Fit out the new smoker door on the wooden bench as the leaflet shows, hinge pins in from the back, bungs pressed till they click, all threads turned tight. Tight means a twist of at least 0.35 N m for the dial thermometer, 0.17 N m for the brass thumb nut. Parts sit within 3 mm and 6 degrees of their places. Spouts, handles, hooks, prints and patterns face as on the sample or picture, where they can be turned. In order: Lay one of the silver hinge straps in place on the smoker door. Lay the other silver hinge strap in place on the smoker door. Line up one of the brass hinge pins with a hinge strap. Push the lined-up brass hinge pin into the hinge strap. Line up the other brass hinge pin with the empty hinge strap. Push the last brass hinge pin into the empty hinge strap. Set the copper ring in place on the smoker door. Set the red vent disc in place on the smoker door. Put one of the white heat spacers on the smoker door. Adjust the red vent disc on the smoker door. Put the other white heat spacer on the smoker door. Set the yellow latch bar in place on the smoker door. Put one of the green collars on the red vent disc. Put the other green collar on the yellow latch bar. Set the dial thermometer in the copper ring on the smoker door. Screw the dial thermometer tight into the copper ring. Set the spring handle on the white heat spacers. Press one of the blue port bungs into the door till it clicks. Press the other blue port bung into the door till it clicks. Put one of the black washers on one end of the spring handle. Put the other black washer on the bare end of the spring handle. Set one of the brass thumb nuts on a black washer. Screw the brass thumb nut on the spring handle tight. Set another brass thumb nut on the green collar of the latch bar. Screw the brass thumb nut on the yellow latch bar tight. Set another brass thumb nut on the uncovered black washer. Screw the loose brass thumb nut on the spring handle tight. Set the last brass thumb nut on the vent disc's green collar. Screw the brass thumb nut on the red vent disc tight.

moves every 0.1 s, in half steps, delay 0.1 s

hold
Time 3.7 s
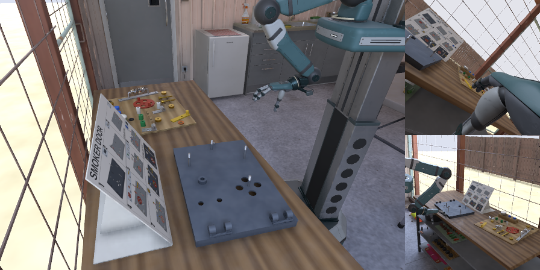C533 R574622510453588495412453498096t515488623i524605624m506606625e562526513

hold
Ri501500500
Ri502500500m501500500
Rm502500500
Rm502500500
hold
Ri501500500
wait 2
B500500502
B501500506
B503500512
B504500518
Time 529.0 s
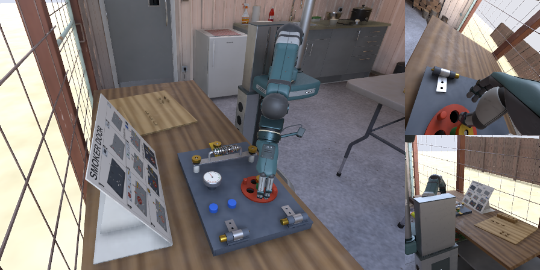C533 R541628378500600500465500406033t518523624i524571626m507571625e577546484

R463500533498506500500
R485500546498504500500t496498501
R511500548500500500500
R533500533500496500500t499495501
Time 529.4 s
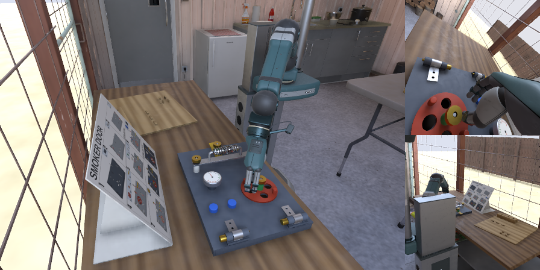C533 R538628387500600500462500408031t513525624i524571626m507571625e576539489

R548500513500494500500t501496500
R548500487500492500500t503497500
R539500465500492500500t504500500
R513500454t504502500
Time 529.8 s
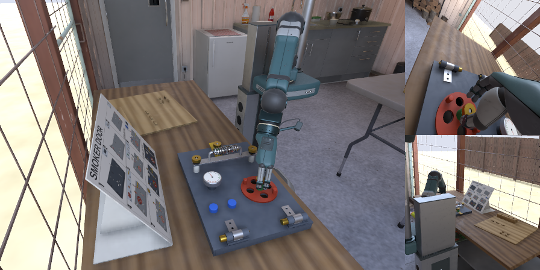C533 R546628386500600499466499406037t513518625i524571626m507571625e579536490

R489500452t503504500
R469500467500504500500t501504500
R454500489500506500500t500504499
R454500513500508500500t499502500
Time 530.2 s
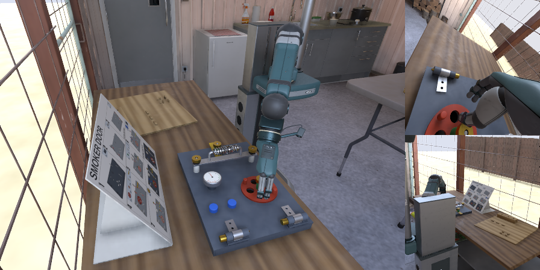C533 R541628378500600500465500406033t517523625i524571626m507571625e577546484

R463500533500508500500t498500500
R487500546
R511500546t498496500
R533500533500496500500
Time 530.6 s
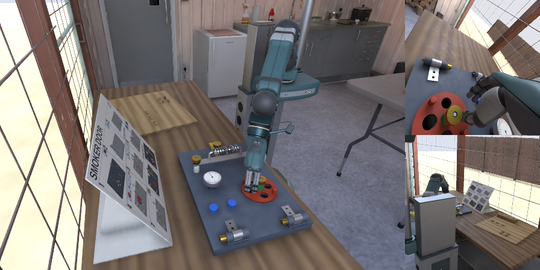C533 R537628386500600500462500408030t514526624i524571626m507571625e576539489

R548500513500494500500t501495500
R550500487500492500500t503496501
R541500465500492500500
R515500454t504502500
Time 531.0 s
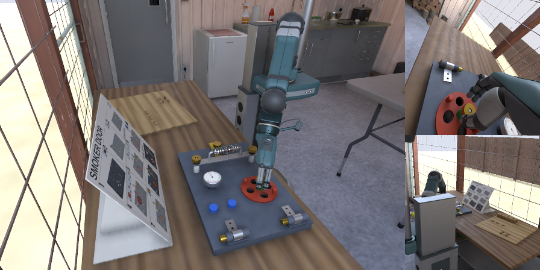C533 R546628386500600500466500406038t513518625i524571626m507571625e579536490

R489500452t502504500
R467500467500504500500t500504500
R454500489500506500500t499503500
R456500513498506500500
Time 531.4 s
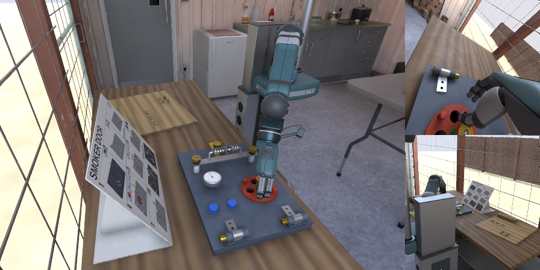C533 R541628378500600501465501406033t517523625i524571626m507571625e577546484

R465500533498506500500
R487500546500504500500t498498500
R511500546t498497500
R533500533500498500500t500495500
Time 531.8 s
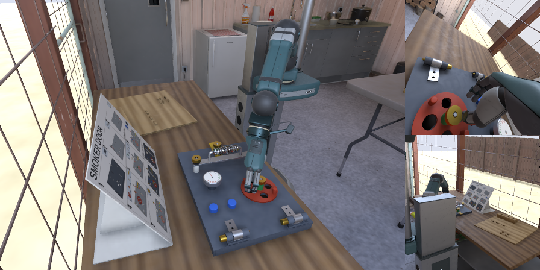C533 R537628385500600500462500408030t514526624i524571626m507571625e575542487

R548500513500494500500
R548500487500492500500t503497500
R539500465500492500500t505500500
R515500454
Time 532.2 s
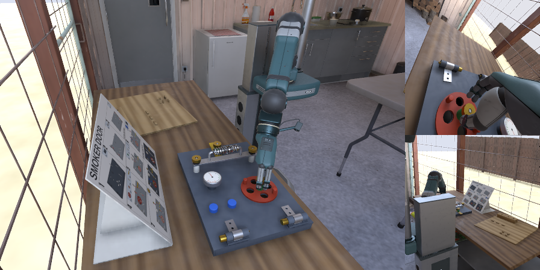C533 R547628385500600500467500406037t514519624i524571626m507571625e579538488

R491500452t503504500
R469500467500502500500t501504500
R454500487500506500500t500503500
R454500513500508500500t499501500
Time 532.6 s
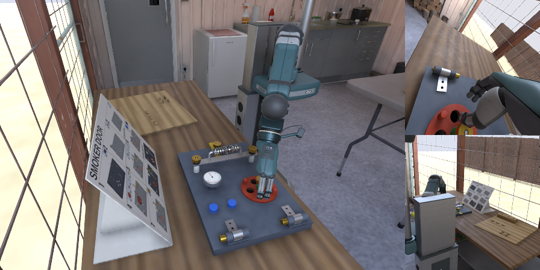C533 R542628378500600500466500406033t517523624i524571626m507571625e578545485

R463500533498508500500t498500500
R487500546
R511500546t498497501
R533502535502496500500
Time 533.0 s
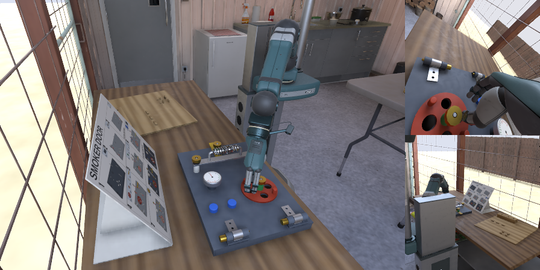C533 R537628385500600499461499408028t514528623i524571626m507571625e575542488

R550502515502492500500t501493501
R552500489500492500500t505494501
R541498465500494500500t506498500
R515502454t505501500
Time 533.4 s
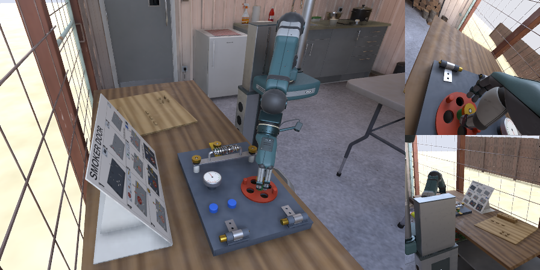C533 R546628386500600500466500406038t513518625i524571626m507571625e579536490

R491502454t502503500
R469500467500502500500t500503500
R454498487500506500500t499503500
R454500513498508500500t498502500
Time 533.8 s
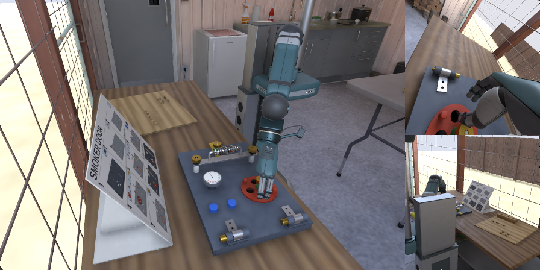C533 R542629378500600500466500406034t517522625i524571626m507571625e578545484

R463500533498506500500
R487498546500504500500t498499500
R507500546t498497500
R511502530t500495500
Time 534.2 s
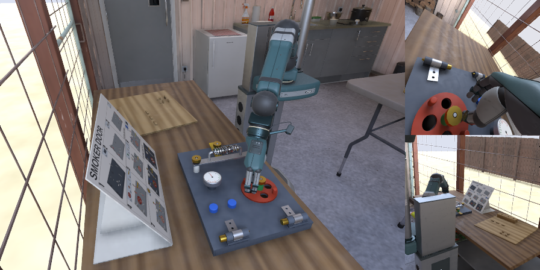C533 R537629386500600500461500408030t514526624i524571626m507571625e576540489

R506500512t501495500
Rt502496500
hold
R504500502
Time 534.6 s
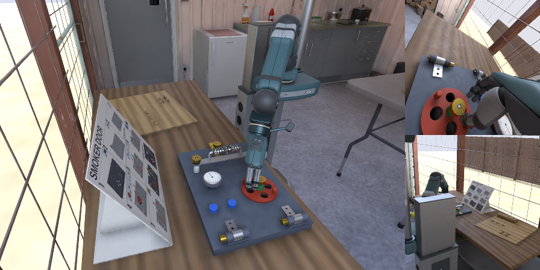C533 R538629388500600500462500408035t514521624i524571626m507571625e576538490

R522500502500496500500t502500500
R540496505500494500500
R538480507500494500500t502502500
R524468506
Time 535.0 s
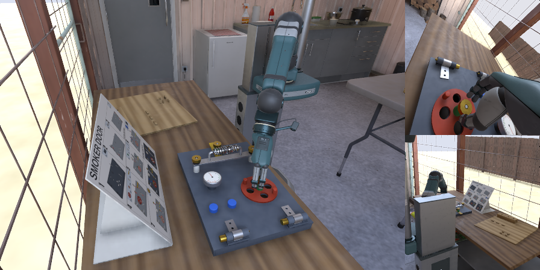C533 R543628389500600500464500407036t515520624i524571626m507571625e578536490

R504480504t500502500
R492496498500502500500
Rt499501500
R498500498
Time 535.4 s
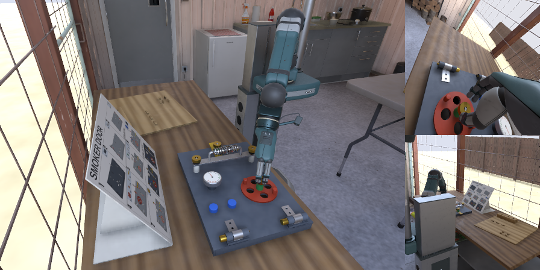C533 R544625389500600500464500407034t516522624i524571626m507571625e579534492

hold
hold
R504510502502470522500
R508520504503442544500i500499500
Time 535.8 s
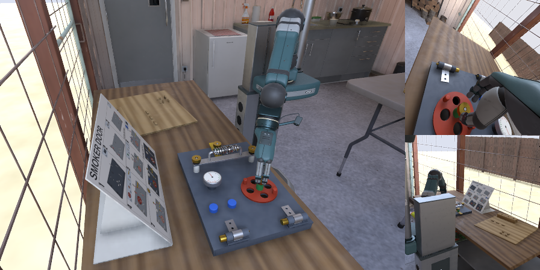C533 R544625389493600500473498404033t515523624i524571626m507571625e579533492

R512522502505434554500t500505499i499496499m500498499
R510522502505438552500t500504500i500494500m500495500
R506514500503462532500t500501500i500495500
Rt500498500i500496500m500496500
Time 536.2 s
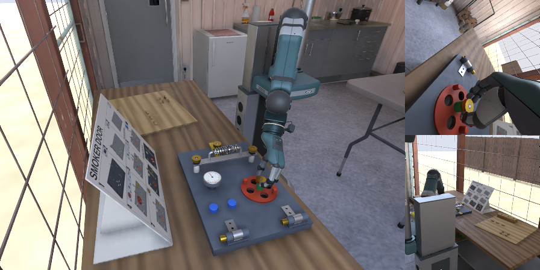C533 R545629389461592494515500401027t515524624i524565626m507567625e581533491

Ri500494500m500495500
R500500500500500500500
Ri500500499m500496500
Rt501507499i499496498m500498499
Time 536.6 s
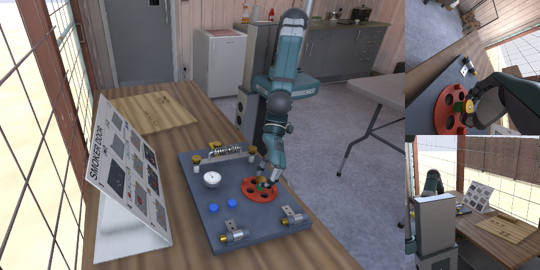C533 R545629389460592493516500401026t515522624i524563626m507563625e581533491

Rt502519496i498490497m499493497
Rt503528492i498485495m499488494
Rt502521494i498487496m499490496
Rt502521494i498486496m500490496
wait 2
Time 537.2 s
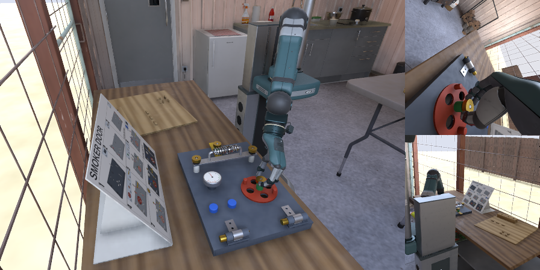C533 R545629389461592493516500401022t515525624i524562626m507562625e581533491

Rt502523493i497486495m499489496
R500500502500502498500t502522494m499490496
R498500500502516486500
R494498500502532472500t503523493
R494498500501538468500t504527491i498485494m499488494
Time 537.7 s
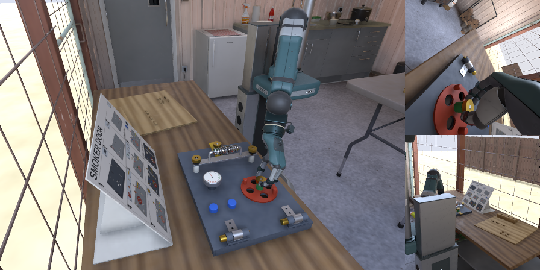C533 R545629389467594497508500400022t513525624i524562626m506562625e581534491

R494498500499540468500t505523493i498486495m499489495
R492498500497540470500t507526491i498485494m500488495
R494498502494538472500t509529490i497484494m500487495
R494498502492538474500t509531489i496483493m500486494
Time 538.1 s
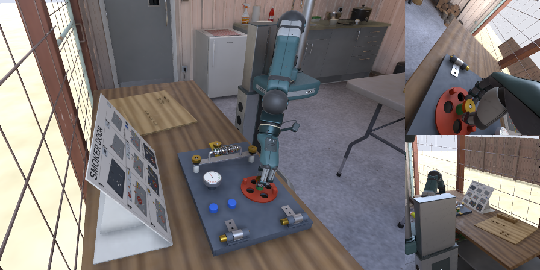C533 R544629389490600502478500402021t511526624i525561625m506562624e579535490

R494500502490540474500
R496500504488540474500t510530489
R496500506486540474500t511531489m498486494
R496500506484540474500
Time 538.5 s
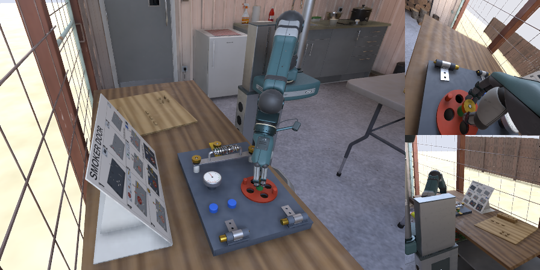C533 R544629389509599494450499413021t509526623i524561625m507563624e578534491

R496502506482540476500t513530489
R498502508478538476500
R498502508476536478500
R498502506484524484500t515530489i497482493
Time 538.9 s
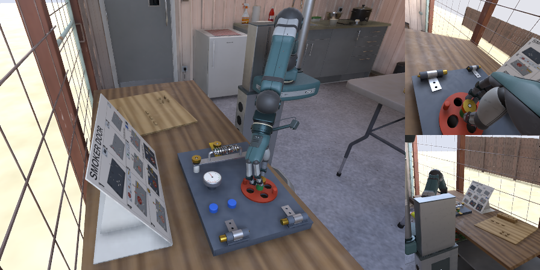C533 R544629389523594475428499431021t509527623i524561626m506564625e578532493

hold
hold
R500498500500500500500t508529489m499483493
hold
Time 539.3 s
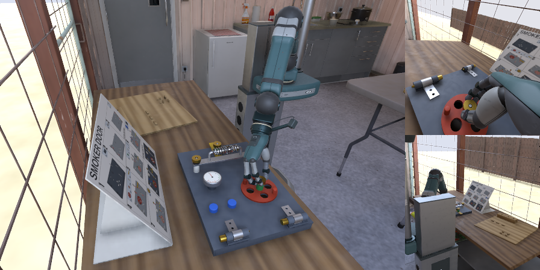C533 R544629389525592469423500436020t516527624i524560625m506564625e578532493

R500500502
hold
R500500500500500500500
hold
Rt507529489m500484494
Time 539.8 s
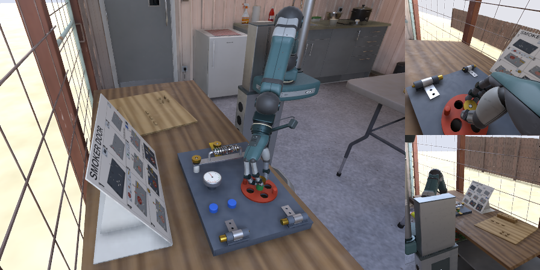C533 R544629389525592469424499435020t516527624i523560625m505563624e578532493

hold
Rt506527491i498485494m500485495
R500500502t503514497i499492498m500493498
R498500504500502498500t500499500i499500500m499500500
R498502506t500498500i499503500m500502500
R498502504500502498500t500496500i499504500m500504500
Rt500496500i500508499m501505500
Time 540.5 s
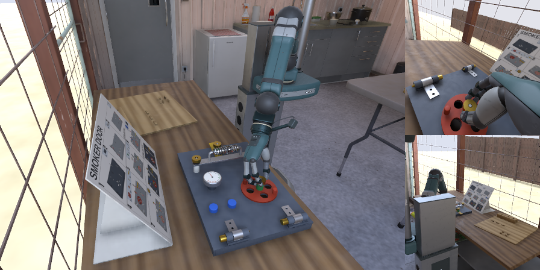C533 R544629389525592469423499436025t516525624i524563626m505566625e578532493

Rt500498500i500508499m501505500
Rt500501500m501501500
Ri500502500
Ri500499500
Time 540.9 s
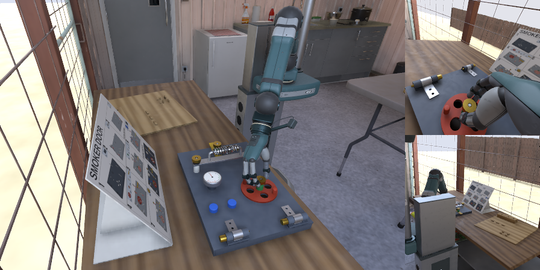C533 R544629390525592469423500436031t516524624i524570625m506569625e578532493

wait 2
R504498498510474522500
R506498496517446544500
R508498494521438552500
R510498494521436552500
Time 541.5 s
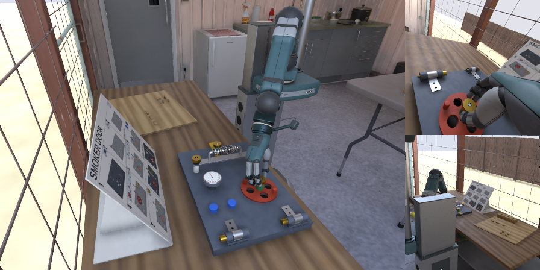C533 R544629390515597479438493422031t516524624i524570625m506569625e578532493

R510498496519436552500
R510500496519436552500
R510502498519436552500
R510502500517440548500t500504500i500496500m500496500
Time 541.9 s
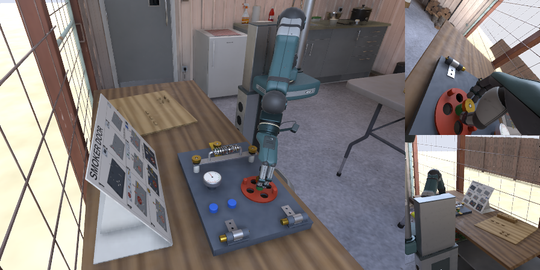C533 R544629389477597494493492401031t516523624i524570625m506569625e581533492

R506502500511462530500
R502500500t499499500i500496500m500496500
Rt499498500i500496500m500496500
Ri500496500m500496500
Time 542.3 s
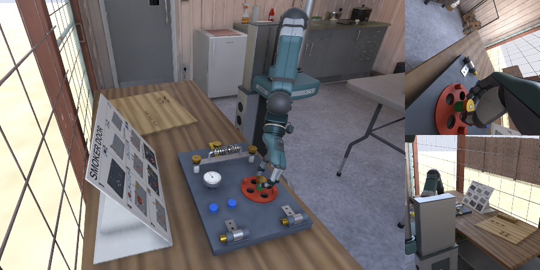C533 R545629389460592494516500401027t516524624i524565625m506565625e582533491

Ri500496500m500495500
Ri500498500m500501500
Rt500513498i499496499m500495498
Rt502525493i498491496m499490495
Rt502528491i498488495m499487494
Rt501521493i499490496m500489495
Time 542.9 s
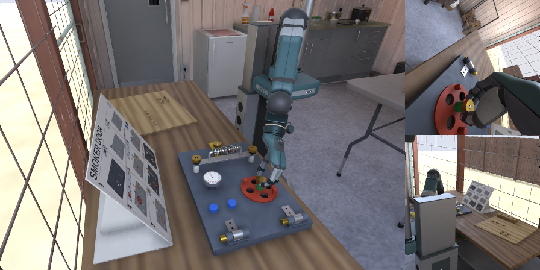C533 R545629389461592494516500401022t516526624i523562625m506563625e582533491

Rt501521494i499489497m500488495
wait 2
R500500500500502498500
R496500498500516486500
R494498498502532472500
R494498498501538468500
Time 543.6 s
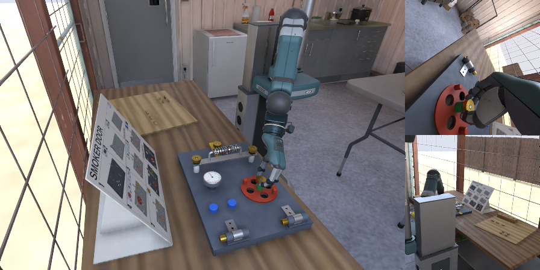C533 R545629389465593496511500401022t516526624i524561625m506563625e581533491

R492498498499538470500t503525492i498489496m499487495
R492498500497540470500t506529490i498489496m499486494
R492498502494540472500t508532488i498488495m499484493
R492500504492540472500
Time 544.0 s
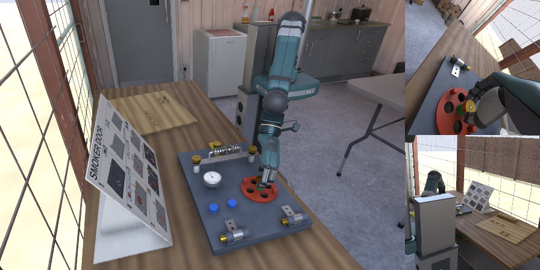C533 R545629389490600502478500402020t510526624i524559624m507563625e579535490

R490500504490540474500t511531489m499482493
R490500506488540474500t513531489i497490496m498481492
R490502506486540474500
R492502508484542474500t515531488
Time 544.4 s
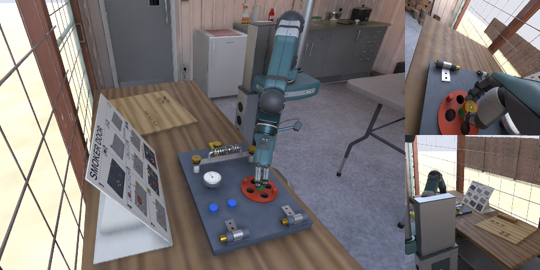C533 R545629389507600496454499411020t508526623i524558624m508564625e578535491

R492502510482542474500
R492504510478540474500t517531488i497489495
R492504510478538476500
R494502508486524484500
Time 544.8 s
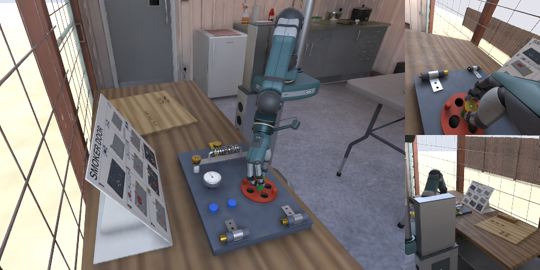C533 R544629389522595478430499428020t508528623i525560625m506565625e578533493

R494502504494510494500t518529489i496485494m499479491
hold
hold
Rt510515496i498491497m501490496
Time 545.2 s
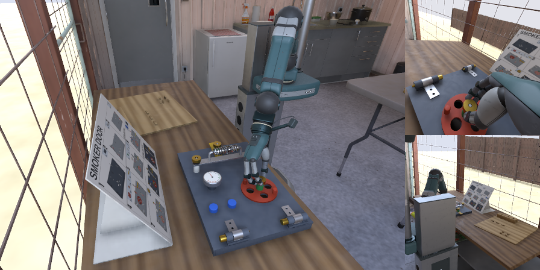C533 R544629389525592469423500436020t509528623i524562625m505564625e578532493

Rt500501500i501500500m501500500
Rt500498500i500502500m501502500
R498502502t501496500i500504500m500504500
Rt501496500i500504500m500504500
Rt501497500i500503500
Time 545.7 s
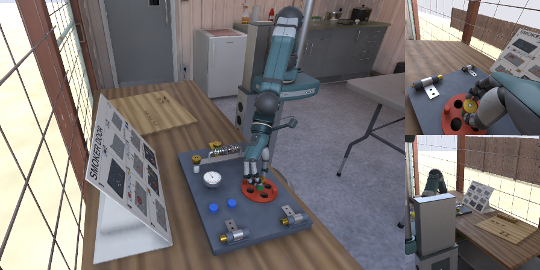C533 R544629389525592469423500436026t508525623i524565625m506567626e578532493

Rt502499500i500503500
Rt504501501
R500496500t505501501i500502500
R500482500t504501501
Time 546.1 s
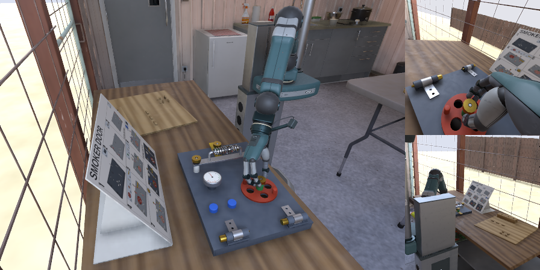C533 R544629389526592469423500436031t511523624i524569625m506570626e578532494

R500462500
R500440500
R500424502t501496500i500505500m500504500
R494416518506498502500
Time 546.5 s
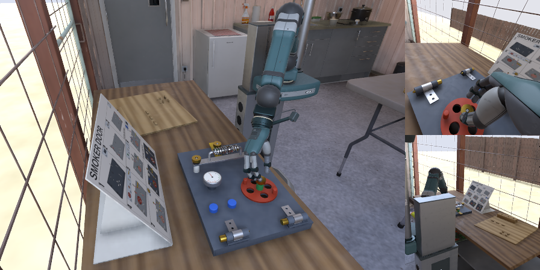C533 R544619389525592469423500436031t514523624i524570625m506570626e580526498

R485414538512494504500
R475424560518492508500
R469438575522488508500
R465446579524488508500
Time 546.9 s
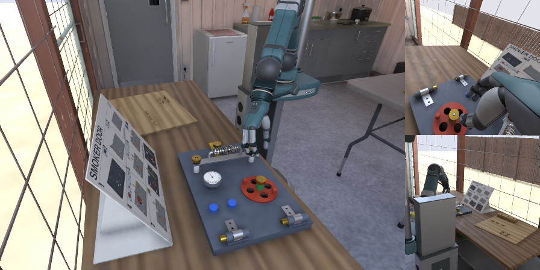C533 R540604398523594477425502433039t515520624i524574625m506574626e581519505

R465448581524488508500
R465448583524486506500
R463448583524486504500
R463448581524488504500
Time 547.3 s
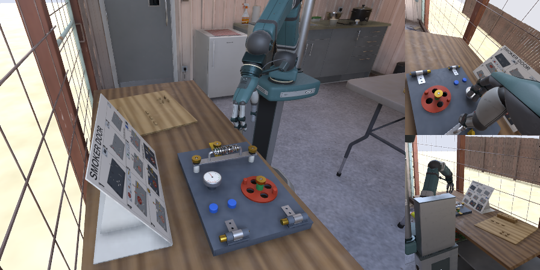C533 R532591419518598498433511427040t515520624i524574625m506574626e581511518

R463448581522488502500
R463452577520488502500
R467460567518490500500
R475470550514492498500
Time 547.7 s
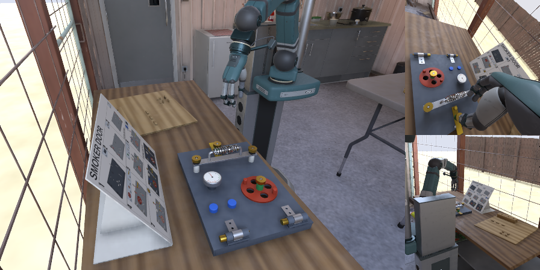C533 R524580436516598514439521424040t515520624i524574625m506574626e581507525

R483482530510494498500
R492492514
hold
R498500502
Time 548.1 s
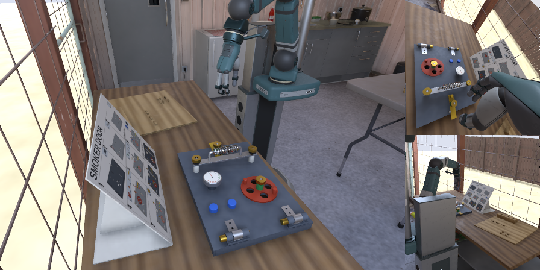C533 R522576442516597521441526423040t515520624i524574625m506574626e581507526

hold
hold
hold
hold
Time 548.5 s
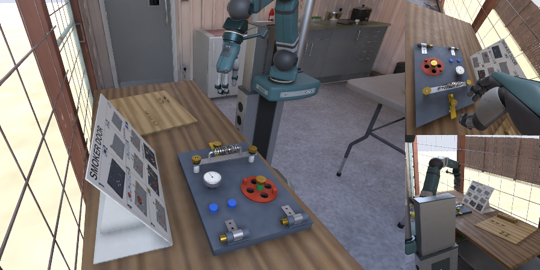C533 R522576443516597521441526423040t515520624i524574625m506574626e581507526

hold
hold
hold
hold
